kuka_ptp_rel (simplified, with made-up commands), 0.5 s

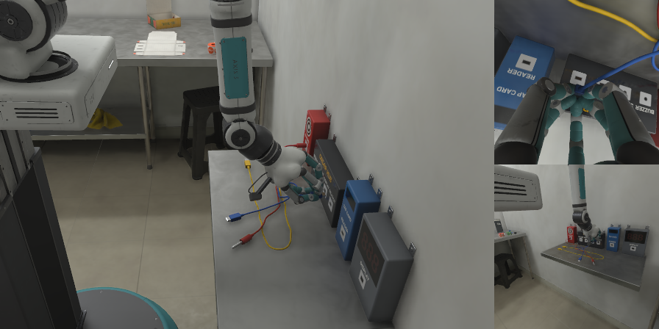R joints 2 55 119 -3 -43 -55, 640 -8 894, 75 1 -66, 36 83 43, 7, tips 0 -16 145, 17 4 145, 6 9 142, -5 6 140, -6 -6 140. Torso joints 825. Camera 398 -819 1511, 8 83 -55, 100 -6 4

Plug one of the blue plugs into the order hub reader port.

PTP_REL {A1 -0.08, A2 1.87, A3 -1.54, A4 -0.09, A5 0.08, A6 -0.57}
GRIP(0.0)
SET_index({index_x 0.1, index_y -1.0, index_z 0.1})
SET_middle({middle_x -1.1, middle_y -1.1, middle_z -0.4})
